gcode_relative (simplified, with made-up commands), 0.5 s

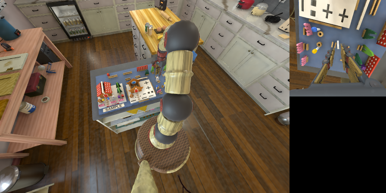R 469 -369 127, 0 2 -100, 100 -9 0, 22. Base. Camera 29 144 837, 39 -31 -87, -62 -79 0

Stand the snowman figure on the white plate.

G91 G1 X0.4 Y-2.1 Z-12.4 A-0.1 B0.1 C0.5 S21.8
